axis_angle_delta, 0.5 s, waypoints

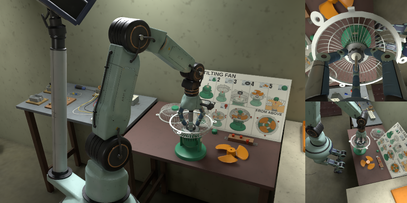R 384 -50 146, 0 0 -100, -88 47 0, 46, tips 0 -31 147, 27 16 147, -27 16 147. Base. Camera -505 -633 797, 66 60 -45, 65 -76 -5

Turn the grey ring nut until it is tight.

position: 0.0 0.0 0.0; rotation: -0.01 -0.05 -1.00 0.1; gripper: 0.0; thumb: 0.0 3.1 -1.5; index: -3.7 -2.1 -2.3; middle: 3.7 -2.1 -2.4
base: 0.0 0.0 0.0
